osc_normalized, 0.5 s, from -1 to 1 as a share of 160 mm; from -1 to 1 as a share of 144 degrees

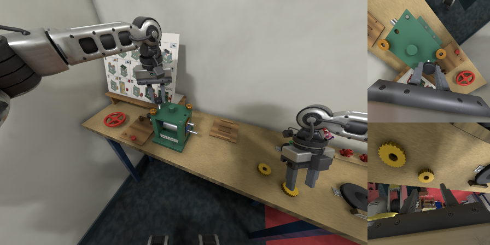R 255 -358 898, -50 -5 -87, 11 -99 0, 55. L 522 91 1030, 0 0 -100, -15 99 0, 28. Base. Camera 122 -1 1292, 72 -1 -70, -1 -100 0

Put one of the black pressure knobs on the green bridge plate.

[0.000, 0.000, 0.000, 0.000, 0.000, 0.000, -0.01, 0.004, -0.001, -0.002, 0.000, 0.000, -0.187, 0.21, 0.000, 0.000, 0.000]
